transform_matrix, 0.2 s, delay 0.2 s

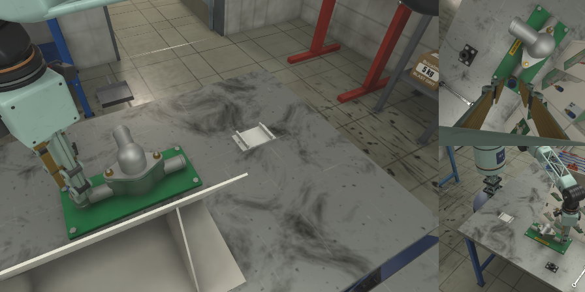R 1013 -536 86, 2 -1 -100, -44 90 -1, 45. Camera 923 -121 538, -33 -60 -73, -88 47 2
matrix: -0.897 -0.441 0.018 1.013 -0.442 0.897 -0.007 -0.536 -0.014 -0.014 -1.000 0.086; gripper: 0.045

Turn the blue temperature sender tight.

matrix: -0.880 -0.461 0.115 1.005 -0.469 0.882 -0.048 -0.532 -0.080 -0.096 -0.992 0.114
